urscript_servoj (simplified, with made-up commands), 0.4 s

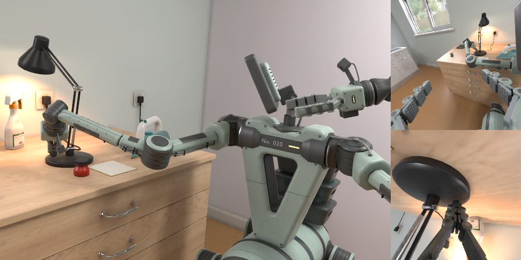R joints 83 4 69 66 70 77 52, 491 -702 842, -34 -62 -70, 87 -48 1, 0. L joints 69 45 5 140 -75 89 33, 343 104 1102, 50 -82 -29, -85 -52 3, 116. Torso joints 200. Camera 1156 416 1197, -79 -58 -19, -60 80 8
right: servoj([1.4499, 0.0674, 1.2073, 1.1480, 1.2259, 1.3497, 0.9044])
right: rq_move(255)
left: servoj([1.2002, 0.7850, 0.0901, 2.4444, -1.3168, 1.5509, 0.5810])
left: rq_move(0)
set_torso([0.200])

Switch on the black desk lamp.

right: servoj([1.4570, 0.0715, 1.2057, 1.1395, 1.2232, 1.3581, 0.9029])
left: servoj([1.1967, 0.7811, 0.0815, 2.4475, -1.3284, 1.5455, 0.5802])
left: rq_move(75)
